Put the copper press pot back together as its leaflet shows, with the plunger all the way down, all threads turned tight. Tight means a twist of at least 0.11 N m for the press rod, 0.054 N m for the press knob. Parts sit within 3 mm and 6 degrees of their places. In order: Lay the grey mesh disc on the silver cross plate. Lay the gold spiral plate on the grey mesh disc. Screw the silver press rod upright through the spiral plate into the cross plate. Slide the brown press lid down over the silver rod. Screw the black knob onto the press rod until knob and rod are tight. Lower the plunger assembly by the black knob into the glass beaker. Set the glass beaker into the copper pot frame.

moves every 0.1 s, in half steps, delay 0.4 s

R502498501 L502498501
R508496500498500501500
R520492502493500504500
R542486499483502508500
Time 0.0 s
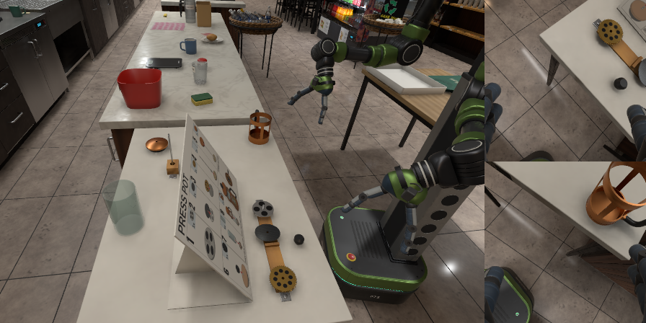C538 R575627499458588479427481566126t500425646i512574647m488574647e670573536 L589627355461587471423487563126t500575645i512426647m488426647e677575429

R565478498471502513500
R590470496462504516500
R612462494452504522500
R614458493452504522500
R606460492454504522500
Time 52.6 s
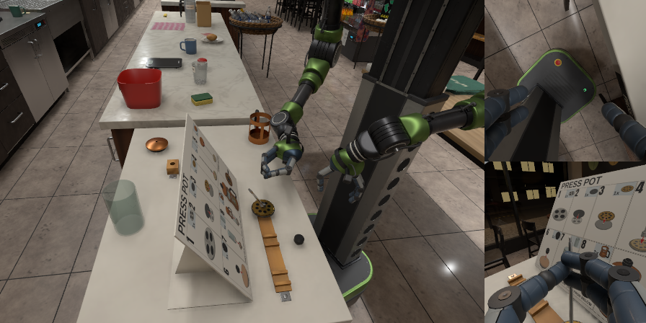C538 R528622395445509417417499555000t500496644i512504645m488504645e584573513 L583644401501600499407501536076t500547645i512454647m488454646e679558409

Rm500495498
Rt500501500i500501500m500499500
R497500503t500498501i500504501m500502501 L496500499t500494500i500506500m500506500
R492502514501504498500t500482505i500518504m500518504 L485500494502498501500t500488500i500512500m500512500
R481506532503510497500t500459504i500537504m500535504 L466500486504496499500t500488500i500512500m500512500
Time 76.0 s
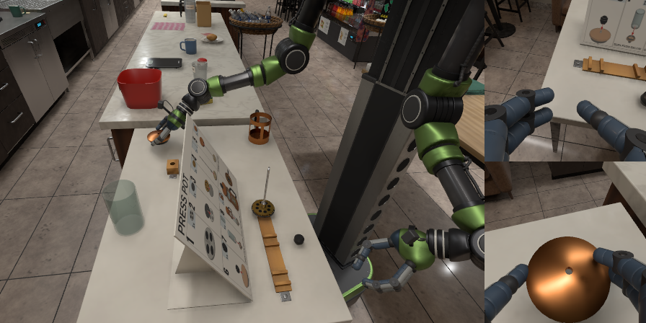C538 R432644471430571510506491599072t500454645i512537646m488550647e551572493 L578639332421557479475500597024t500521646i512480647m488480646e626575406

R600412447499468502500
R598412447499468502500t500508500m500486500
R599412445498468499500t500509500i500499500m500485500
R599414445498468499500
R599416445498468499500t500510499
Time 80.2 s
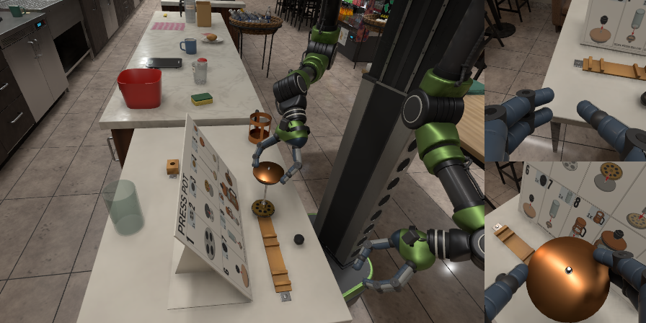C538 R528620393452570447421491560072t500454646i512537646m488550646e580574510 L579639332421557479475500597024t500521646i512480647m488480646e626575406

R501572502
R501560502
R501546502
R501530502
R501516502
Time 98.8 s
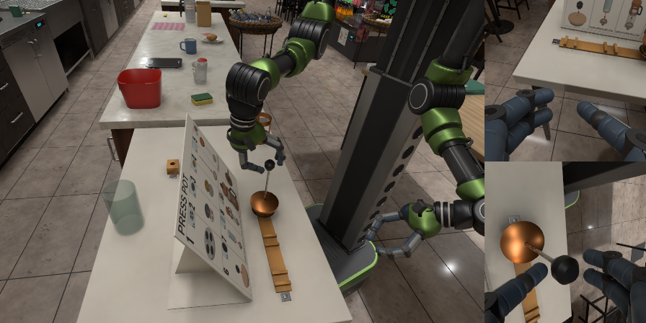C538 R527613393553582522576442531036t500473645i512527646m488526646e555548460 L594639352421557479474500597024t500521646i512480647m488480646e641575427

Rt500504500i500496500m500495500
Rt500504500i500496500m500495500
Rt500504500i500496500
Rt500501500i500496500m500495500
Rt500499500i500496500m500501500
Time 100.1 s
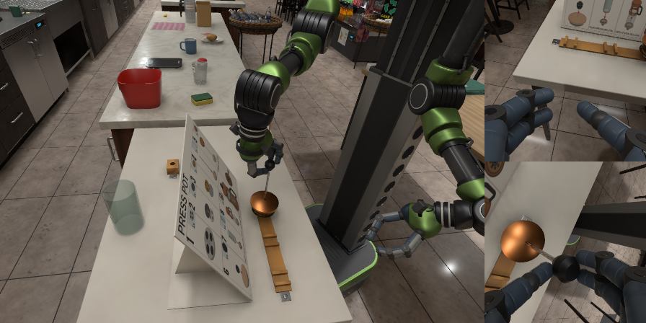C538 R527613392541582541558442558021t500480645i512519646m488518646e555544456 L594639352421557479474500597024t500521646i512480647m488480646e641575427

hold
R501502504
R501506504499506502500
R500508506499540502500
R499508510500580500500t500511496i500491497m500490497
R498508516500614500500t500512495i500490496m500488496
R499508518500634500500t500512495i500489496m500487496
R501508519500642500500t500512496
R504506516500644500500
R508506517502644501500
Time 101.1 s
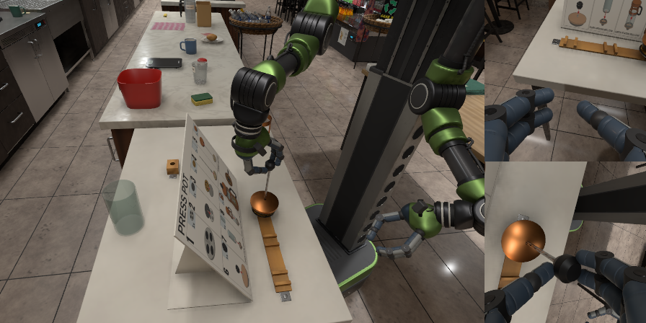C538 R527613392553582522576443531020t500481644i512519646m488519646e554548460 L594639352421557479474500597024t500521646i512480647m488480646e641575427

R510506515502646499500
R511506513502646499500
R512506510501644498500
R514506508500644500500
R515506504500644500500
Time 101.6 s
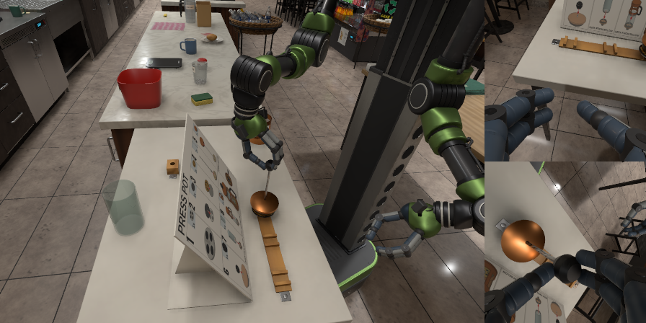C538 R527613394547582467568443454020t500481644i512519646m488519646e559560474 L594639352421557479474500597024t500521646i512480647m488480646e641575427

R516506502502644499500
R512506501502644499500
R511506497501644498500
R510506494501644498500
R508506494501646498500
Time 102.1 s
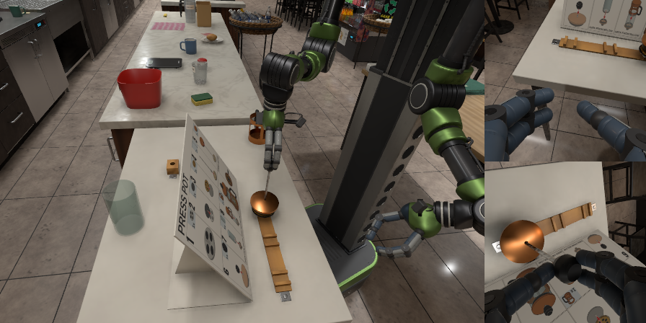C538 R528613394491581442489442419020t500482644i512519646m488519646e571568487 L594639352421557479474500597024t500521646i512480647m488480646e641575427

R508506494501646498500
R504506493499646498500
R502506492498644499500
R498506493498644499500
R495506495499644498500
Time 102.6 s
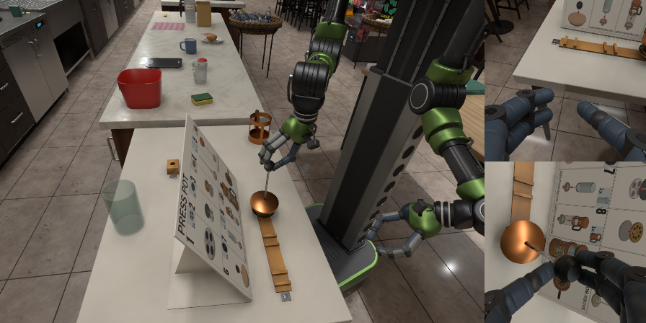C538 R529613393443582488420442483020t500482644i512519646m488519646e574565478 L594639352421557479474500597024t500521646i512480647m488480646e641575427

R493506496499644498500
R492506498498644499500
R491504502498636499500
R491500504498620499500t500508498i500491498m500489497
R493498504498580499500t500503499i500497499m500496499
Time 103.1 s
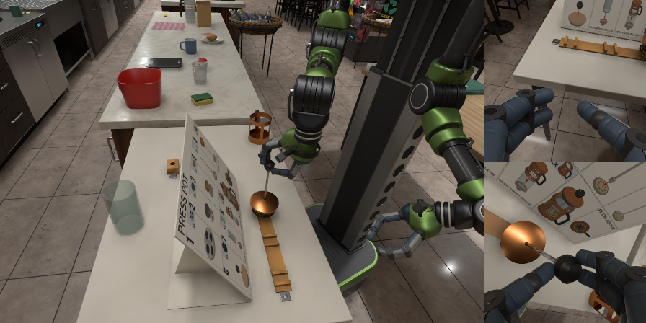C538 R529613392459582541443442558020t500482644i512519646m488519646e570556463 L594639352421557479474500597024t500521646i512480647m488480646e641575427

R499496504498540499500t500499500i500501500m500501500
Rt500498500i500502500m500502500
Rt500497500i500503500m500503500 L501498502
Rt500496500i500504500m500504500
Rt500494500i500506500m500506500
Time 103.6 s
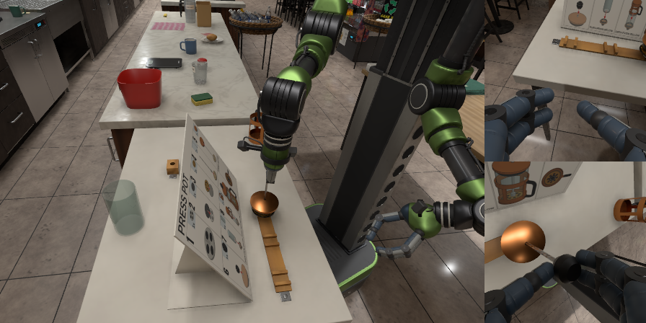C538 R528613392507582557509442581022t500480645i512520646m488519647e560544453 L594639352421557479474500597024t500521646i512480647m488480646e641575427

Ri500504501
R501498504500494500500m500503500
R501498502500460500500t500499501
R506500502500420500500
R510500503500386500500
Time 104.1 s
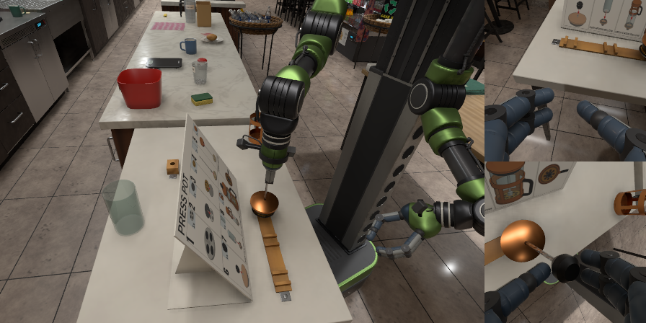C538 R528613392507582557510443581034t500474645i512526646m488525647e560544453 L594639352421557479474500597024t500521646i512480647m488480646e641575427

R510500507500368500500
R512498510500360500500
R509500511500358500500
R507500512500356500500
R503500513500356500500
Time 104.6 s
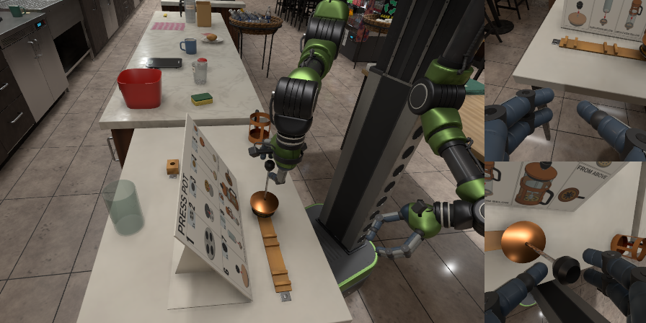C538 R528613392473582551461443572036t500473646i512526647m488526647e566551458 L594639352421557479474500597024t500521646i512480647m488480646e641575427

R503500513500356500500
R501498513500358500500
R498498514502358501500
R494498513502358501500
R493500510502356501500
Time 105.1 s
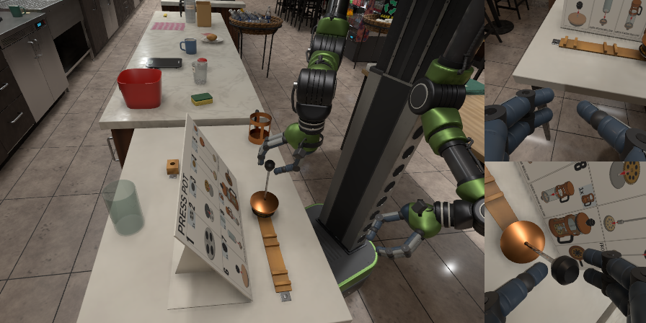C538 R528613393443582497418443498036t500473646i512526647m488526647e574564476 L594639352421557479474500597024t500521646i512480647m488480646e641575427

R492500508500356500500
R492500506500356500500
R493500504500356500500
R491498502500356500500
R492498500500356500500
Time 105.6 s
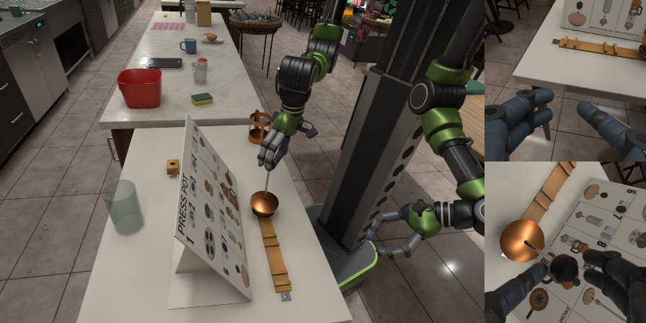C538 R528613394471582451458443430036t500473646i512526647m488526647e574569486 L594639352421557479474500597024t500521646i512480647m488480646e641575427

R492498498500356500500
R493498496499356502500
R495498495499356502500
R497498495499356502500
R500498494499356502500
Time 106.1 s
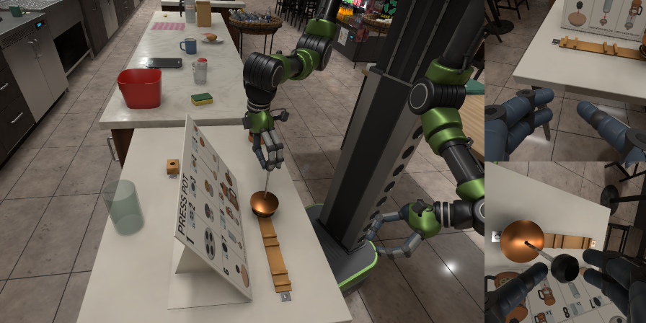C538 R527613393532582452544442431036t500473646i512526647m488526647e565565482 L594639352421557479474500597024t500521646i512480647m488480646e641575427

R502498492499358502500
R504496493499366502500
R504496495499382502500t500505500i500495500m500496500
R502498499499422502500t500506500i500494500m500495500
R501498502498462501500t500506500m500495500
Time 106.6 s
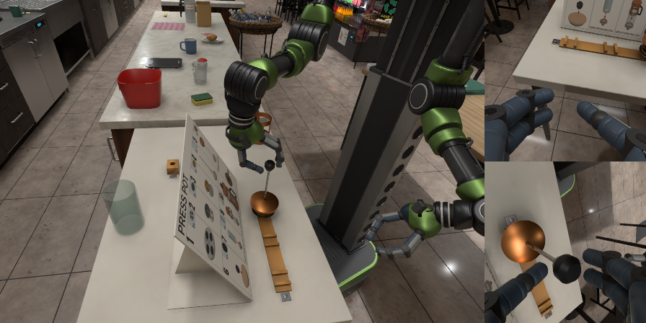C538 R527613393557582507581442510036t500473646i512526647m488526647e555553466 L594639352421557479474500597024t500521646i512480647m488480646e641575427

Rt500506500i500494500m500495500
R501498504498498499500t500506500i500494500m500495500
Rt500501500i500497500m500495500
Rt500504498i500497498m500497499
Rt500510496i500492497m500493497
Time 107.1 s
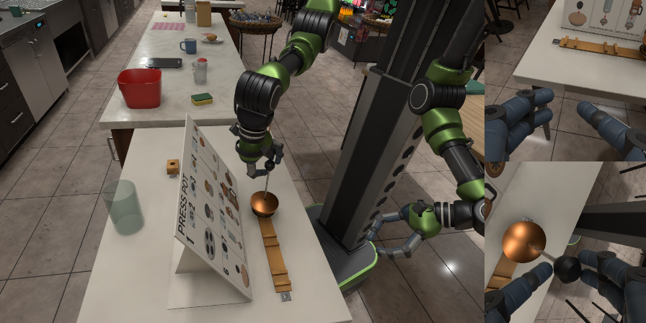C538 R527613392540582541558443558025t500479646i512521647m488521647e555544455 L594639352421557479474500597024t500521646i512480647m488480646e641575427

Rt500516494i500488496m500490496
Rt500516494i500487496m500489496
Rm500489496
R501502504
R501506504500506500500
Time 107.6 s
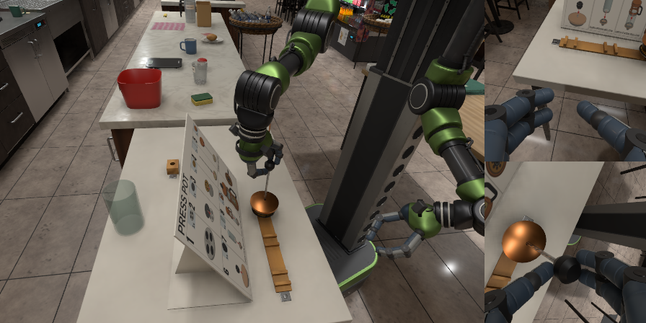C538 R527613392540582541558443558022t500481645i512520647m488520647e555544455 L594639352421557479474500597024t500521646i512480647m488480646e641575427

R498506506500540500500
R497506510500580500500
R496506513500616500500
R500506516500634500500
R501506517500642500500
R503506518500644500500
R506506516502644501500
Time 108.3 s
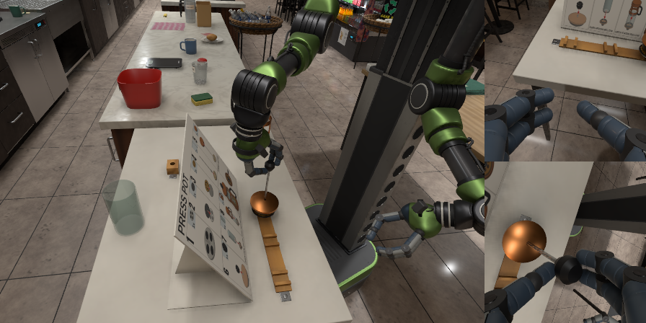C538 R527614392548582531569443545020t500482645i512520647m488520646e554545457 L594639352421557479474500597024t500521646i512480647m488480646e641575427

R509506513502644499500
R511506511501646498500
R512506510501646498500
R512506508501644498500
R513506506502644499500
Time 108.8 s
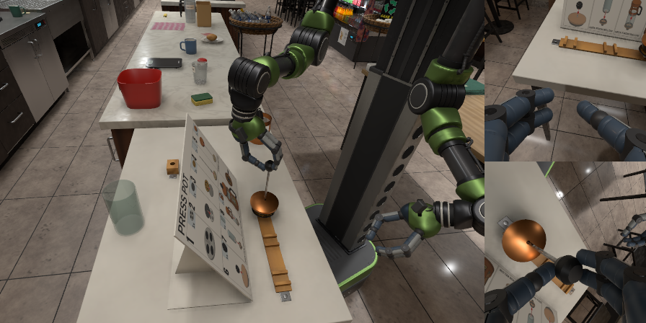C538 R527614393550582473573443462020t500483645i512520647m488520646e559559474 L594639352421557479474500597024t500521646i512480647m488480646e641575427

R513506504502644499500
R512506501500646500500
R511506497500646500500
R510506494501644498500t500513495i500486495m500487496
R508506494501644498500
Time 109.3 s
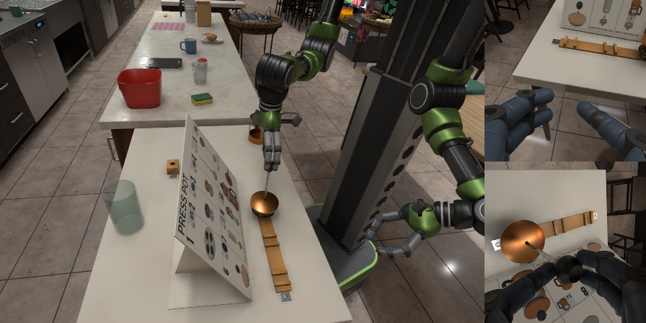C538 R528614394498582442498442418020t500483645i512520647m488520646e570568486 L594639352421557479474500597024t500521646i512480647m488480646e641575427

R506506493501644498500
R504506493500646500500
R502506492500646500500
R498506493498644499500
R495504495498644499500
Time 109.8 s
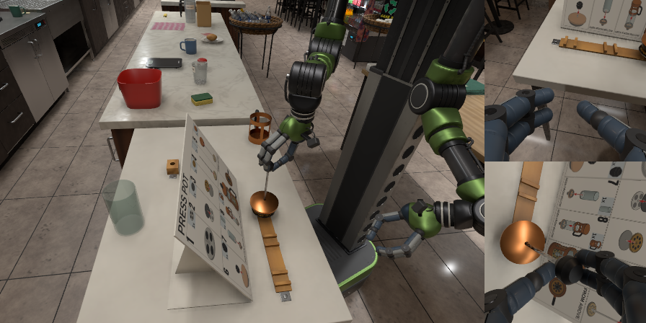C538 R528614393448582476426442466020t500483645i512520647m488520646e574567481 L594639352421557479474500597024t500521646i512480647m488480646e641575427

R492504498498644499500
R492504500498644499500
R491502502498636499500
R491500502498620499500t500509497i500489497m500490497
R493498504498580499500t500503499i500496499m500496499
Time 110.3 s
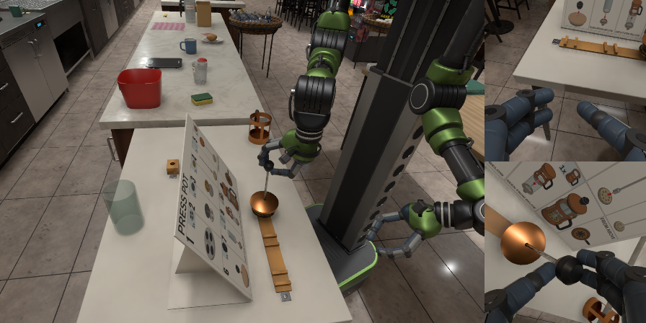C538 R528614392459581541443442558020t500483644i512520647m488521646e568552459 L594639352421557479474500597024t500521646i512480647m488480646e641575427

R499496504498540499500t500499500i500501500m500501500
R501496504t500498500i500502500m500502500
R503496505t500498500i500504500m500504500
Rt500497500i500504500m500504500
Rt500493500i500505500m500505500
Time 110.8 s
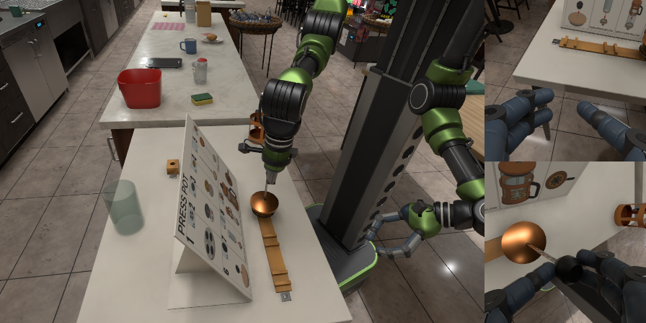C538 R527614391504582558505442581021t500482645i512520647m488520646e560543452 L594639352421557479474500597024t500521646i512480647m488480646e641575427

Ri500503500m500502500
Rm500501500
R501498502500494500500
R504498501500460500500
R508498502500420500500
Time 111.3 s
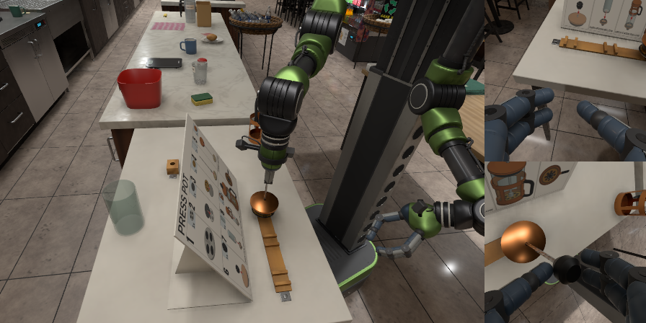C538 R527613392507582557510443581030t500477645i512525647m488525647e560544453 L594639352421557479474500597024t500521646i512480647m488480646e641575427

R512498503500386500500
R512500508500368500500
R512500510500360500500
R509500511500358500500
R504498514500356500500
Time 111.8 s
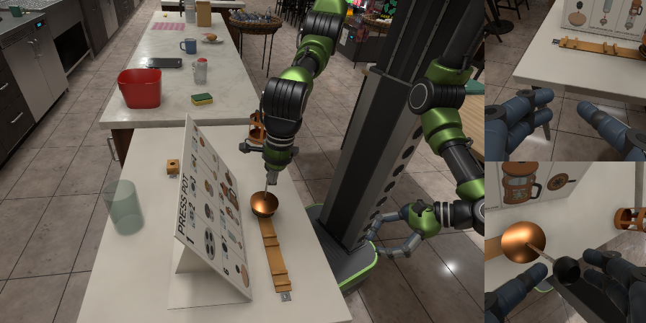C538 R527613391495582557492443582036t500473645i512526647m488526647e562545454 L594639352421557479474500597024t500521646i512480647m488480646e641575427

R504498514500356500500
R503500513500356500500
R501500513500358500500
R499500512502358501500
R495500511502358501500
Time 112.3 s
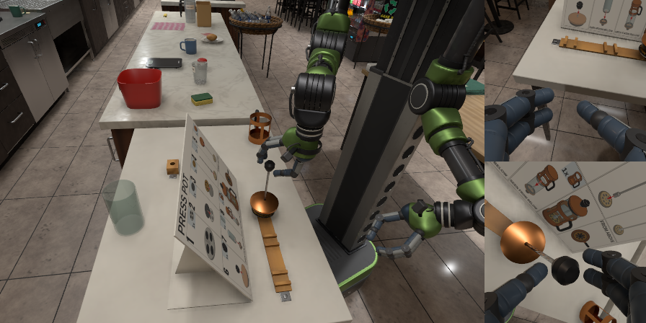C538 R528613392445582517422443525036t500473645i512527647m488526647e573562472 L594639352421557479474500597024t500521646i512480647m488480646e641575427

R493500510502356501500
R492498508500356500500
R492500508500356500500
R493498504500356500500
R491500502500356500500
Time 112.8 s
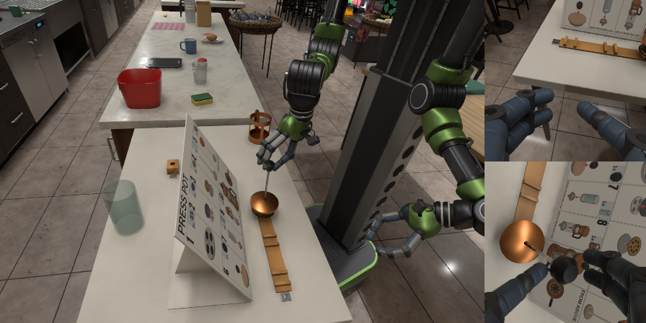C538 R528613393460582458443443441036t500473645i512527647m488526647e574568486 L594639352421557479474500597024t500521646i512480647m488480646e641575427

R492498500502356501500
R492498498500356500500
R493498496499356502500
R495498496499356502500
R497498495499356502500
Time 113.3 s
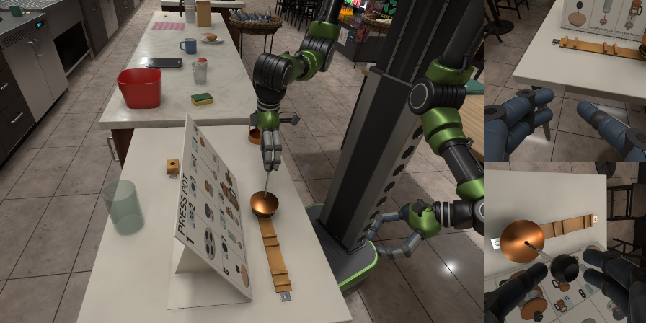C538 R527613393514582444519442421036t500473645i512527647m488526647e568567484 L594639352421557479474500597024t500521646i512480647m488480646e641575427

R500496494499356502500
R502496492499358502500
R504496493499366502500
R504498495499382502500t500503501i500495500m500496500
R502498499499422502500t500504501m500495500
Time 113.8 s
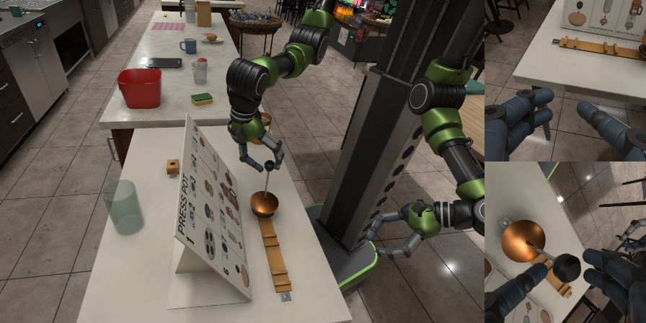C538 R526613393558582494581442491036t500473645i512527647m488526647e555552465 L594639352421557479474500597024t500521646i512480647m488480646e641575427

R501498502498462499500t500504500i500495500m500495500
R501498504498488499500t500506500i500495500m500495500
Rt500506500i500495500m500495500
Rt500505500i500494500m500495500
Rt500501500i500499500m500499500
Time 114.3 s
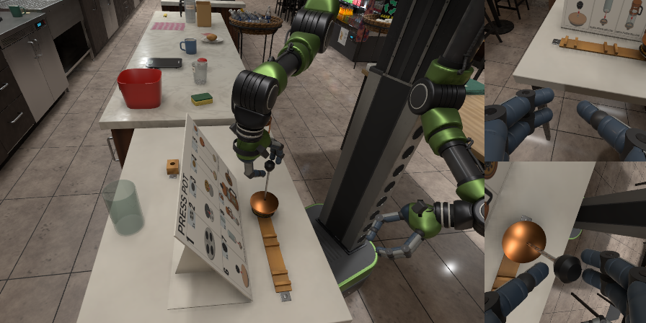C538 R527613392541582540559443556030t500475646i512523647m488523647e555543455 L594639352421557479474500597024t500521646i512480647m488480646e641575427

Rt500506497i500495498m500495498
Rt500512495i500490496m500491496
Rt500515493i500487495m500488495
Rt500514494m500489496
R501502502t500514495
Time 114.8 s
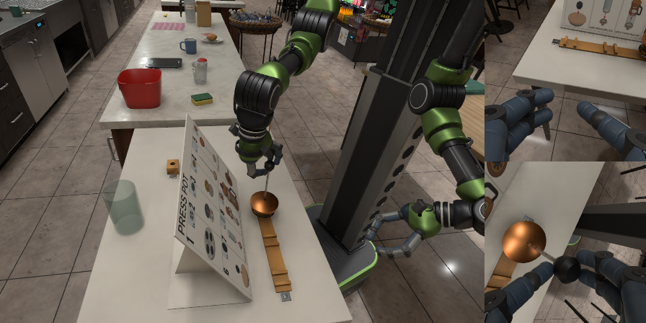C538 R527613392540582541558443558023t500480646i512520647m488520647e555543455 L594639352421557479474500597024t500521646i512480647m488480646e641575427

R501506504500508500500m500489497
R498506506500540500500
R497506510500580500500
R496506513500614500500
R498506516499634502500
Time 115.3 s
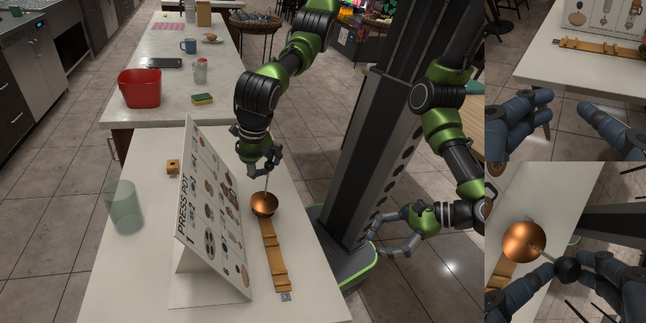C538 R527614392541582540558443557020t500482644i512519646m488519646e555543455 L594639352421557479474500597024t500521646i512480647m488480646e641575427

R500506516499642502500
R504506516500644500500
R506506514500646500500
R509506513502646499500
R511506513502646499500
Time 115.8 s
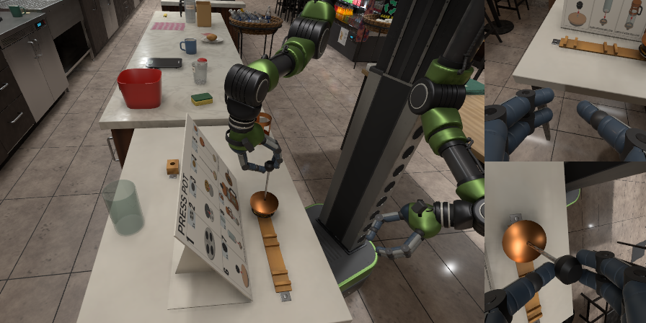C538 R526614393557582497582443497020t500483644i512520646m488520646e556553466 L594639352421557479474500597024t500521646i512480647m488480646e641575427

R512506510502644499500
R512506508500644500500
R513506506500644500500
R513506504501644498500t500511496i500486496m500487496
R513506499501644498500
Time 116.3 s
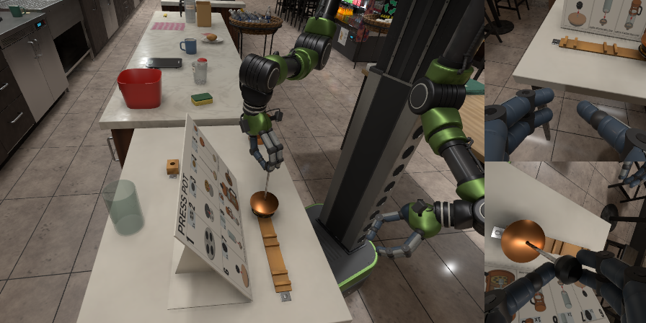C538 R527614393529582450541442429020t500483644i512520646m488520646e564564480 L594639352421557479474500597024t500521646i512480647m488480646e641575427

R511506497501646498500
R510506494501646498500
R508506494501646498500
R506506493501644498500
R502506492501644498500
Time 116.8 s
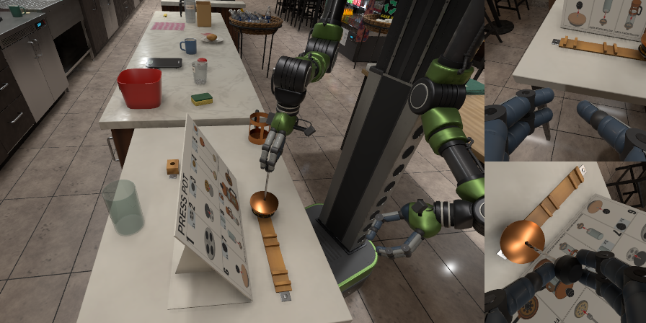C538 R528614393468581452455442432020t500482644i512520647m488520646e573569486 L594639352421557479474500597024t500521646i512480647m488480646e641575427

R500506492501644498500
R498506493498644499500
R495506495498644499500
R493506496498644499500
R492506500498644499500
